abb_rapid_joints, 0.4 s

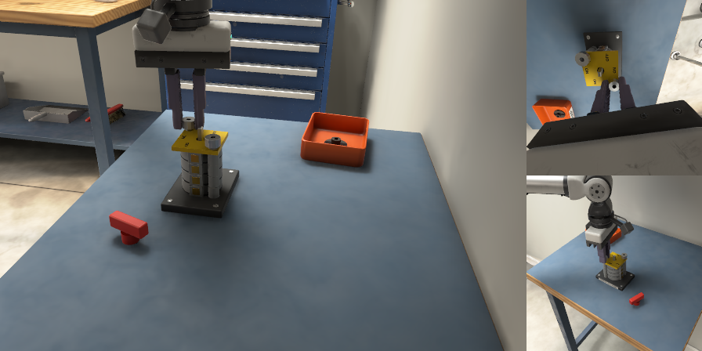R joints -24 98 91 105 83 87 21, 673 -239 99, 0 0 -100, -98 21 -1, 17. Torso joints 611. Camera 627 -784 322, 23 84 -49, 97 -25 3
MoveAbsJ [-23.7,97.9,91.1,105.0,82.9,86.7,20.9], vmax, fine, tool0;
g_MoveTo 16.8;
Set_torso [610.7];

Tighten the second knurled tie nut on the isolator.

MoveAbsJ [-23.5,96.3,89.8,104.7,84.0,88.8,74.1], vmax, fine, tool0;
g_MoveTo 0.4;
